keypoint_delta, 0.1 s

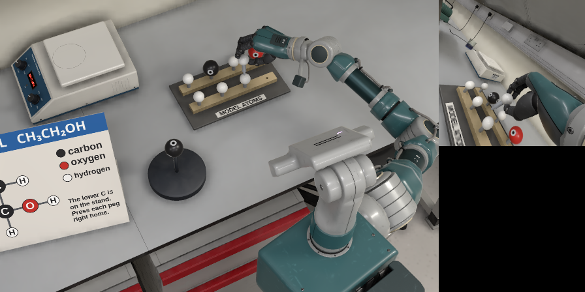R 53 1377 1210, -53 80 28, -76 -60 27, 21, tips 15 28 124, 24 67 126, 6 62 126, -10 42 58, -22 41 53. Camera 1528, -1 83 56, 100 1 0

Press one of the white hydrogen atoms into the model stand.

R446500504494502444515526440t500509498i499495498m500496499r500500499l501500499
